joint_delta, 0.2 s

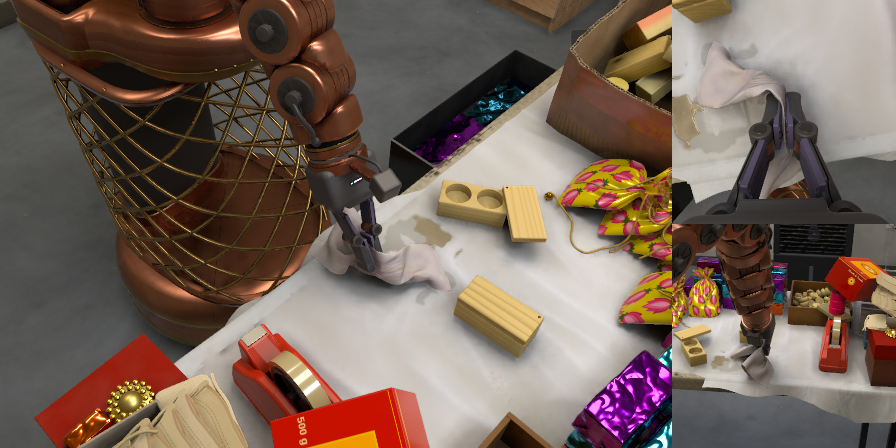R joints 16 12 14 27 -58 4 -148, 616 -242 802, 47 -13 -88, -27 -96 0, 2. Torso joints 498. Camera 864 -621 1413, -39 50 -77, 79 62 0

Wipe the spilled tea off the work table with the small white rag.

R461505513479538520497498
